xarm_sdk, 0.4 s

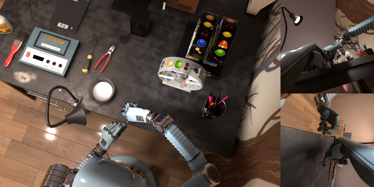R 458 68 34, 74 21 -64, -41 90 -17, 9, tips 17 65 127, 16 112 128, 6 69 81, -9 63 72, -21 61 63. L 351 74 2, 80 -50 -32, -37 0 -93, 0, tips 17 -77 127, 19 -102 128, 5 -69 82, -9 -63 72, -21 -60 63. Camera 190 -69 1381, 25 9 -96, 33 -95 0
right.set_servo_cartesian([458.5, 68.3, 33.8, -165.2, 48.2, -144.4])
right.set_gripper_position(68)
right.move_thumb(16.9, 65.4, 126.7)
right.move_index(16.0, 112.2, 127.6)
right.move_middle(6.2, 68.8, 81.0)
right.move_ring(-9.5, 63.2, 72.1)
right.move_little(-20.5, 60.6, 63.0)
left.set_servo_cartesian([350.6, 73.8, 2.4, -109.2, -11.0, -118.1])
left.set_gripper_position(0)
left.move_thumb(16.9, -76.6, 126.5)
left.move_index(18.8, -102.5, 127.9)
left.move_middle(4.9, -69.1, 81.8)
left.move_ring(-9.2, -63.1, 71.6)
left.move_little(-20.7, -60.4, 62.7)

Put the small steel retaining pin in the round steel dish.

right.set_servo_cartesian([458.6, 68.3, 33.6, -165.1, 48.2, -144.3])
right.set_gripper_position(59)
right.move_thumb(16.0, 65.8, 126.4)
right.move_index(16.0, 112.0, 127.6)
right.move_middle(6.6, 68.0, 81.2)
right.move_ring(-9.9, 62.9, 71.7)
right.move_little(-19.7, 60.8, 63.2)
left.set_servo_cartesian([361.5, 74.6, 3.2, -109.2, -11.0, -118.1])
left.move_thumb(16.8, -76.5, 125.8)
left.move_index(18.3, -101.0, 127.7)
left.move_middle(5.5, -69.5, 82.1)
left.move_ring(-9.3, -63.3, 71.8)
left.move_little(-20.1, -60.4, 62.6)
